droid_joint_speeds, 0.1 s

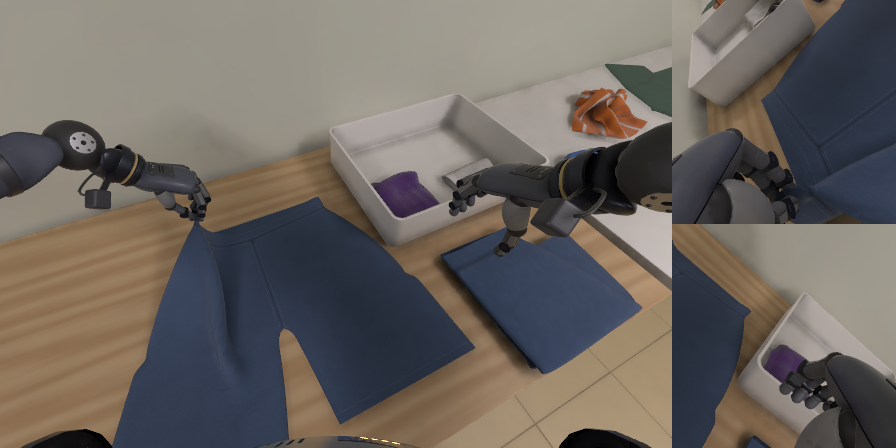R joints 93 79 -83 142 76 -66 39, 392 -215 1033, 0 0 -100, 88 48 0, 72, tips 15 3 124, 21 90 126, 4 90 125, -12 91 122, -27 91 109. L joints 92 67 -107 96 115 -49 -49, 515 299 909, -1 4 -100, -41 91 5, 0, tips 17 -46 122, 22 -58 126, 4 -55 124, -12 -51 122, -28 -53 109. Torso joints 688. Base. Head 0 53. Camera 124 0 1392, 61 0 -80, 0 -100 0

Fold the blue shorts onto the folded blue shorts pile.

[0.00, 0.00, 0.00, 0.00, 0.00, 0.00, 0.00, 0.25, 0.000, 0.000, 0.000, 0.000, 0.000, 0.000, 0.000, 0.000, 0.000, 0.000, 0.000, 0.000, 0.000, 0.000, 0.000, 0.14, -0.35, -0.05, -0.05, -0.29, -0.15, 0.51, 1.00, 0.000, 0.000, 0.000, 0.000, 0.000, 0.000, 0.000, 0.000, 0.000, 0.000, 0.000, 0.000, 0.000, 0.000, 0.000, 0.000, 0.000, 0.000, 0.00, 0.00, 0.00]
